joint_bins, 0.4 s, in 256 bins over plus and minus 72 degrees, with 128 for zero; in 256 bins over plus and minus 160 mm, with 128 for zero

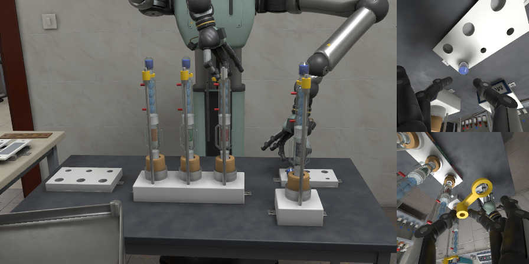R joints 112 21 -100 123 -63 2 46, 437 37 367, 18 29 -94, -85 53 1, 16, tips 0 -18 144, 23 78 145, 0 15 146, -23 80 144. L joints 83 60 -123 113 -38 -18 -2, 445 262 88, 19 -19 -96, 71 70 0, 39, tips 0 29 145, 23 -103 129, 0 -28 146, -23 -102 129. Torso joints 795. Base. Camera 1784 99 611, -95 -10 -31, -9 100 -3

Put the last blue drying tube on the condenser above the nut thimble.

138 125 134 108 118 143 131 2 128 126 129 128 135 125 128 131 129 128 135 125 128 128 128 128 128 128 128 80 128 128 128 128 128 128 128 128 128 128 128 128 128 128 128 128
